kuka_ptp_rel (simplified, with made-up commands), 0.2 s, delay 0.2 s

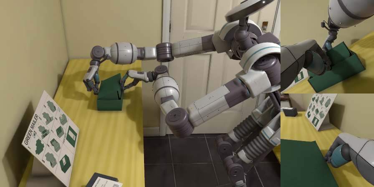R joints 93 29 -44 52 89 -76 -25, 927 -203 865, -27 31 -91, 74 67 1, 0, tips 12 62 147, 26 56 152, 8 57 80. L joints 91 12 -84 105 -14 -88 82, 754 -205 896, 63 -4 -77, -77 6 -63, 0, tips 20 -51 152, 30 -66 155, 6 -62 153. Torso joints 392. Base. Camera 765 1513 1902, -5 -85 -52, -100 7 -1

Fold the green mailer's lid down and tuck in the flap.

R: PTP_REL {A1 0.01, A2 -0.02, A3 0.00, A4 -0.06, A5 0.00, A6 0.00, A7 -0.03}
R: SET_thumb({thumb_x -0.6, thumb_y -3.6, thumb_z 1.1})
R: SET_index({index_x -0.4, index_y 3.7, index_z 1.4})
R: SET_middle({middle_x 0.5, middle_y -2.8, middle_z 2.7})
L: PTP_REL {A1 -0.13, A2 0.02, A3 0.04, A4 -0.03, A5 -0.02, A6 0.08, A7 0.12}
